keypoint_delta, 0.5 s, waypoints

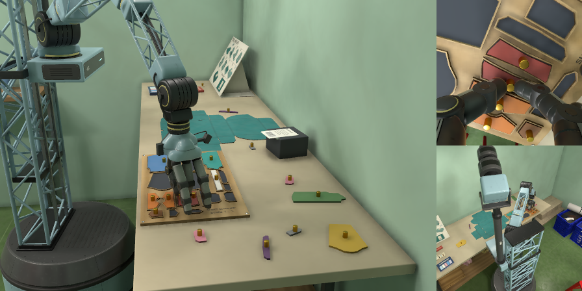R -106 552 1089, 0 100 -1, 54 0 -84, 8, tips 0 -15 175, 30 94 176, 0 16 178, -30 96 176. Base. Camera 582, 0 36 93, 100 0 0

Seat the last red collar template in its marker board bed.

R500500501486501522514500477t500484500i500517491m500512500r500517490 B500500500
